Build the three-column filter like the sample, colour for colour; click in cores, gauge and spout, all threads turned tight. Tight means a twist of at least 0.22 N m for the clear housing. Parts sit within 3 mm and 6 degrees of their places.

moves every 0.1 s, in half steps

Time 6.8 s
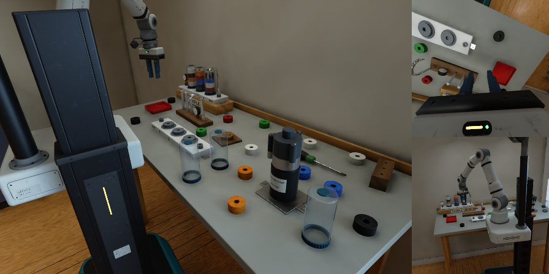C526 R438564544499600500416500554030e411447476

R578528497499536498500
R575528496499536498500
R576530498500538500500
R576530498500538500500
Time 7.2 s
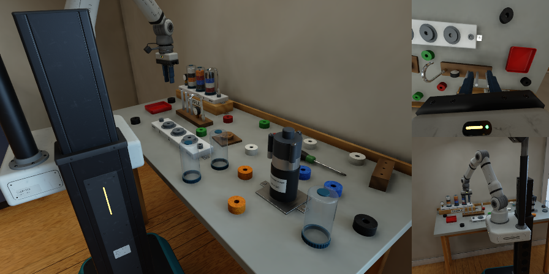C526 R455571544499600500434500575030e419451481

R578530497499536498500
R576528498499536498500
R574528499502536499500
R559522499502528499500
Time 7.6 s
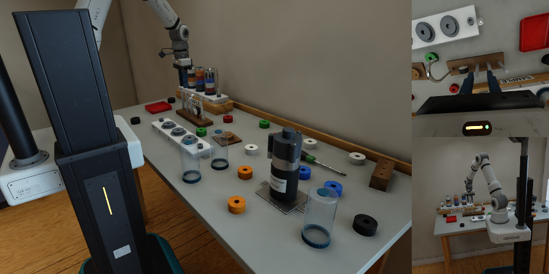C526 R471577543499600500456500590030e429457485

R541516499500520500500
R523508498499512498500
R513504499499506498500
hold
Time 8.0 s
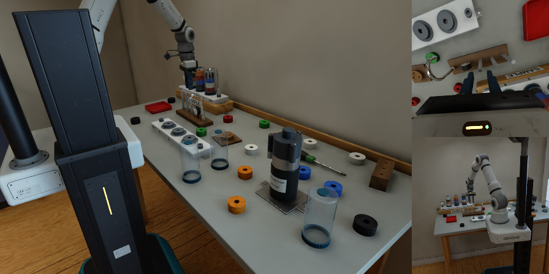C526 R475578543500600500463500593030e433459487

hold
R500500500
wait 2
R500522500
R500542500
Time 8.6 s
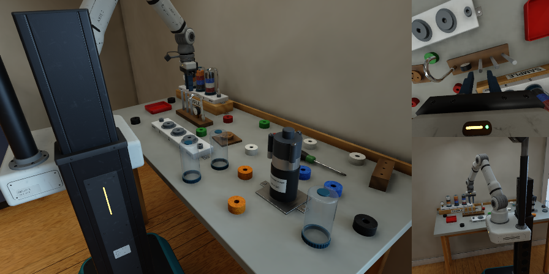C526 R475581543500600500463500593030e433460487

R500556500
R500556500
R499552498
R500546500
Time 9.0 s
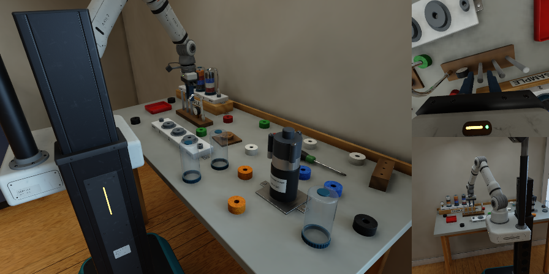C526 R475593543500600499463500593030e437465492

R500528500
hold
hold
R499498498500500500476
hold
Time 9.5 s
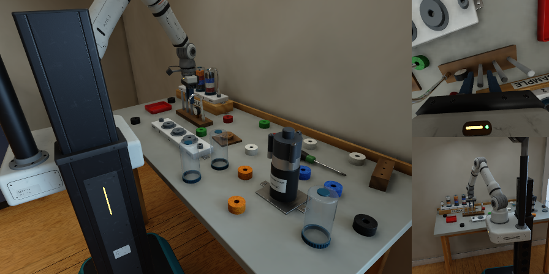C526 R475595543500600500463500593030e438467494

hold
hold
hold
hold
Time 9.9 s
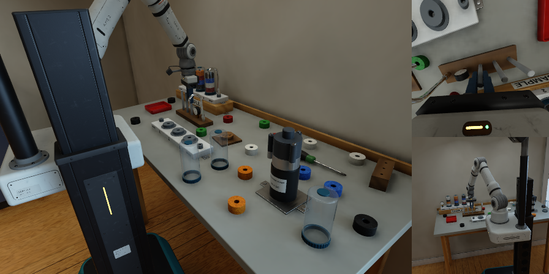C526 R475595543500600500463500593011e438467494

hold
hold
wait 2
R500480500
R498458496500502500500
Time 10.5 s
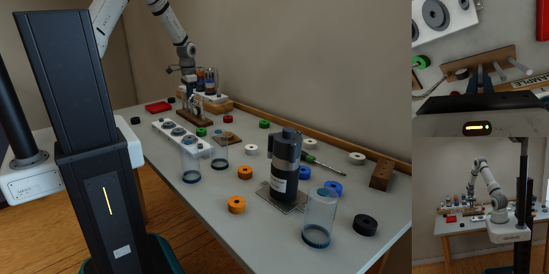C526 R475592543500600500463500593011e438466493

R487446482502506499500
R474448462500510500500
R462460441500516500500
R452476425500522500500
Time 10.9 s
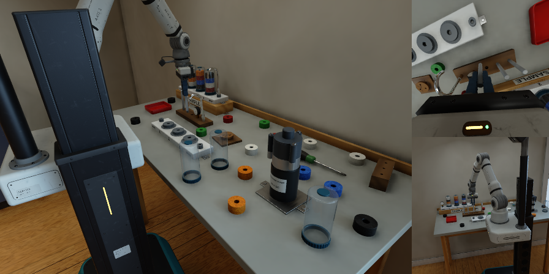C526 R468583531501600500474500597011e430455481

R446488417498524501500
R445492418498522501500
R445496418500522500500
R446500421501522502500
